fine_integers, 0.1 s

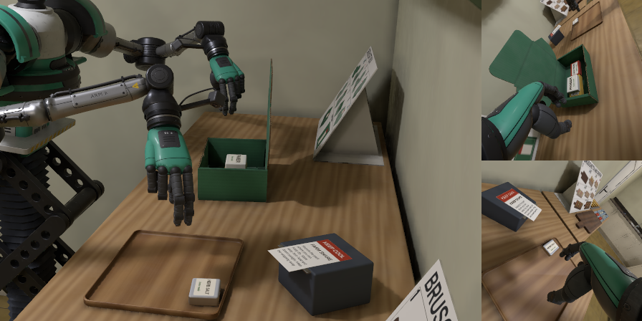R 515 -459 116, -1 0 -100, 41 -91 0, 79, tips 15 0 124, 24 94 126, 6 94 125, -10 40 66, -22 39 59. L 483 152 146, 10 2 -100, -52 85 -4, 35, tips 15 -22 124, 24 -72 125, 6 -72 125, -10 -40 67, -21 -39 60. Base. Camera 770 -1414 533, -14 94 -32, 99 16 2
51532,-45868,11628,30679,6663,-207,7932,1465,-40,12444,2409,9386,12570,620,9396,12513,-979,4028,6563,-2152,3909,5939,48350,15213,14561,-8327,29273,-143,3503,1480,-2168,12405,2375,-7156,12530,602,-7187,12521,-983,-4046,6656,-2112,-3874,5977,0,0,0

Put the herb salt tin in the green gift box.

54787,-51138,10892,31027,4220,-197,7900,1472,-38,12447,2405,9404,12568,615,9393,12514,-983,4021,6573,-2132,3917,5945,48378,15229,14539,-8327,29280,-140,3494,1492,-2149,12407,2372,-7163,12528,581,-7141,12515,-985,-4076,6714,-2086,-3866,5982,-4,5,3
